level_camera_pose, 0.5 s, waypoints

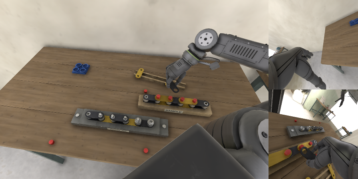R 163 417 359, 1 100 1, -94 1 -35, 14, tips 13 20 105, 13 56 105, 5 37 54, -8 34 49, -18 33 44. L -566 220 62, 0 100 0, 54 0 -84, 81, tips 13 10 103, 18 -89 104, 3 -90 105, -11 -90 102, -24 -88 86. Base. Head -33 51. Camera 522, 0 78 62, 100 0 0
R541604340501600501406501465014t500500500i500500500m500500500r500500500l500500500 L358555266500600500554500416081t500500500i500500500m500500500r500500500l500500500 B500500500 E500500

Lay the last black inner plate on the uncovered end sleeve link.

R523604320500600500450500413000t501509498i501492498m500501499l500502498
